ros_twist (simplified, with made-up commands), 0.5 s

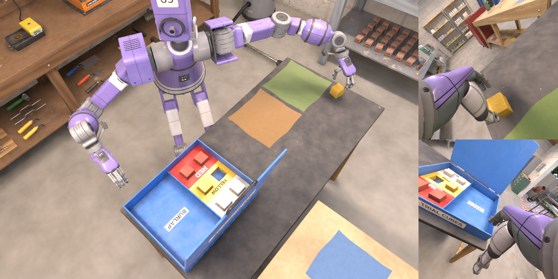R 431 -390 179, 0 0 -100, 91 42 0, 96, tips 15 -12 123, 21 106 124, 4 106 125, -13 107 122. L 234 762 89, 0 0 -100, -95 -30 0, 66, tips 15 -6 124, 24 -87 126, 6 -87 126, -10 -41 66. Base. Camera 1129 -147 1300, -54 12 -83, 30 95 -6

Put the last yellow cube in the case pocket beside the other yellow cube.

right_twist: {linear: {x: 0.000, y: 0.000, z: 0.000}, angular: {x: 0.00, y: 0.00, z: 0.00}}
right_gripper: {position: 0.096}
right_thumb: {thumb_x: 0.000, thumb_y: 0.000, thumb_z: 0.000}
right_index: {index_x: 0.000, index_y: 0.000, index_z: 0.000}
right_middle: {middle_x: 0.000, middle_y: 0.000, middle_z: 0.000}
right_ring: {ring_x: 0.000, ring_y: 0.000, ring_z: 0.000}
left_twist: {linear: {x: -0.002, y: 0.001, z: -0.030}, angular: {x: 0.00, y: 0.00, z: -0.02}}
left_gripper: {position: 0.066}
left_thumb: {thumb_x: 0.000, thumb_y: 0.000, thumb_z: 0.000}
left_index: {index_x: 0.000, index_y: 0.000, index_z: 0.000}
left_middle: {middle_x: 0.000, middle_y: 0.000, middle_z: 0.000}
left_ring: {ring_x: 0.000, ring_y: 0.000, ring_z: 0.000}
cmd_vel: {linear: {x: 0.000, y: 0.000}, angular: {z: 0.000}}
